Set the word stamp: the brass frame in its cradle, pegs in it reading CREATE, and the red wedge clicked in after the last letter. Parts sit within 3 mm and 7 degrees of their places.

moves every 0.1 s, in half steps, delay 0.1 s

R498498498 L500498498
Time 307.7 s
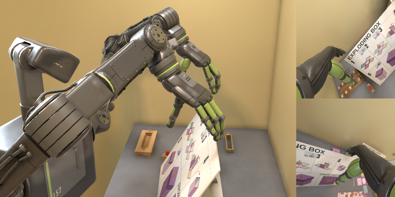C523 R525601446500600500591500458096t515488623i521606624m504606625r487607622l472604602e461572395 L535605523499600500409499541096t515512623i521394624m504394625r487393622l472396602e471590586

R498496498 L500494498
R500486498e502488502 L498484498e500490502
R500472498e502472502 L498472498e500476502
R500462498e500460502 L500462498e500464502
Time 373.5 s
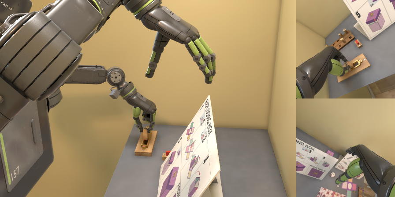C523 R515563430500600499598500481096t515488623i521606624m504606625r487607622l472604602e465533364 L494659561498600501401498515003t515465624i516439625m507455562r490457556l478458551e398601554

hold
L500498498500498500500
L500502498502496498500
L502506498502496498500
L500506500
L500506500
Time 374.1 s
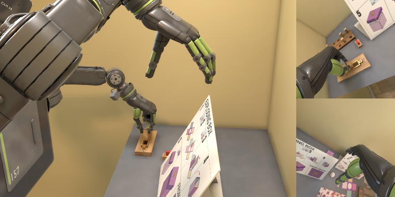C523 R515563430500600499598500481096t515488623i521606624m504606625r487607622l472604602e465533364 L495660561499600501401499513003t515465624i516439625m507455562r490457556l478458551e398601554

L500508498
L500508498
L500508500
L500508500
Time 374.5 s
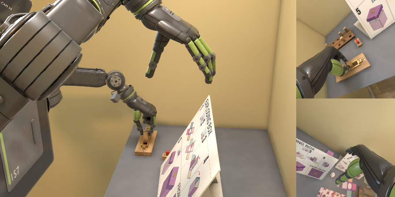C523 R515563430500600499598500481096t515488623i521606624m504606625r487607622l472604602e465533364 L495662561499600501401499513003t515465624i516439625m507455562r490457556l478458551e398601554

L500508500
L500510500t501495498i501506498
L500510500t499500500i500501500
L500506500t500502500i500498500
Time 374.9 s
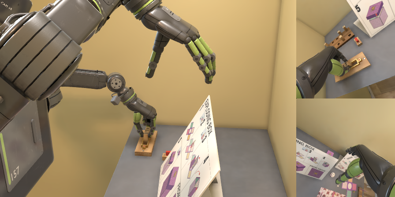C523 R515563430500600499598500481096t515488623i521606624m504606625r487607622l472604602e465533364 L495665561499600501401499513003t515466624i516439625m507455562r490457556l478458551e398601554

Lt500504500i500496500
Lt500507500i499493500m500500502r500501502l500501501
Li499495500m500503504r500504503l501502505
Lt500503500m500502507r500501505l500501503
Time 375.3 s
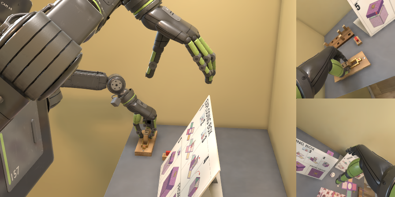C523 R515563430500600499598500481096t515488623i521606624m504606625r487607622l472604602e465533364 L495666562499600501401499513010t515471624i516435625m507455563r490457556l478458551e399601554

L500486498m500502505r500501503l501501505
L502466496m499499506r500499505l501501504
L521456487496500500500i500501500m499499505e516496507
L557458475490500500500r500499503l500501502e553496520
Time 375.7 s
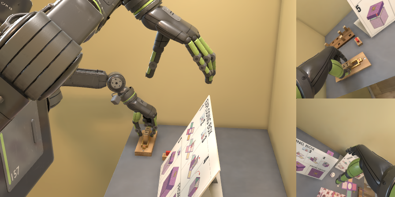C523 R515563430500600499598500481096t515488623i521606624m504606625r487607622l472604602e465533364 L495663562499600501401499513014t515474624i515432625m507457570r490459562l479460557e398600554

L586470464486500503500r500500502e579494526
L598486458482502503500m500500501l500500501
L602496457480502503500r500501501
L602500457478502503500r500501501
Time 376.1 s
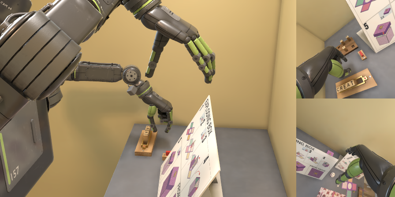C523 R515563430500600499598500481096t515488623i521606624m504606625r487607622l472604602e465533364 L511657554498600491401499514014t515474624i515432625m506457574r490459565l478461559e414599559

L600498455478500501500
L600498457480500501500
L594498460484500501500
L586500464488500501500
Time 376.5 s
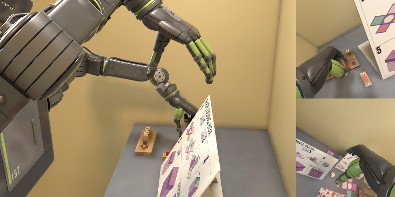C523 R515563430500600499598500481096t515488623i521606624m504606625r487607622l472604602e465533364 L534657545495597475401498514014t515474624i515432625m506457574r490460566l478461559e439592560

L565506471490500500500
Re500500508 L535514480494500500500e549502484
L512514489
L502506496
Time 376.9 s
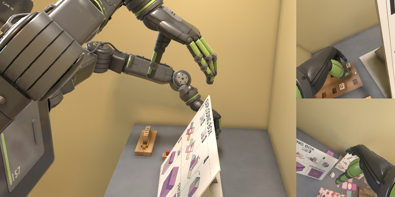C523 R516563430499600499598500481096t515488623i521606624m504606625r487607622l472604602e465533364 L548659538493594468401498515014t515474624i515432625m506457574r490460566l478461560e457588556

L500496498500500498500
hold
hold
hold
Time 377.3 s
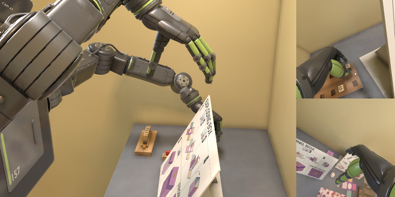C523 R515563430500600499598500481096t515488623i521606624m504606625r487607622l472604602e465533364 L549660538494594468401499515014t515474624i515432625m506457574r490460566l478461560e458589555

hold
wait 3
L496496498
hold
L496496498
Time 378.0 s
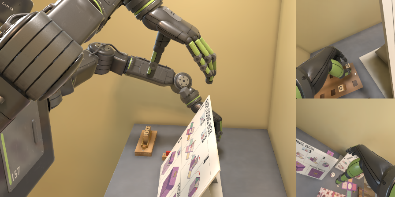C523 R515563430500600499598500481096t515488623i521606624m504606625r487607622l472604602e465533364 L549660538494594468401499515014t515474624i515432625m506457574r490460566l478461560e457589555

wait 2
L498500498
L498508500t500495500i500505500
L498514500
L498518500500502500500t500495500i500505500
